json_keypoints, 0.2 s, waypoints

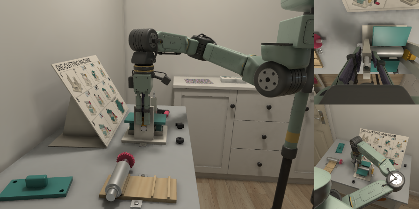R 638 83 871, 0 0 -100, 15 -99 0, 29. Base. Camera 444 753 1118, 21 -94 -28, -97 -22 2
{"arm": {"points": [638.7, 83.0, 990.6, 634.7, 107.5, 870.6, 641.9, 58.7, 870.5]}, "base": [0.0, 0.0, 0.000]}

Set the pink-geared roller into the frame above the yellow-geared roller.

{"arm": {"points": [638.8, 83.0, 1006.6, 634.7, 107.5, 886.6, 641.9, 58.7, 886.5]}}
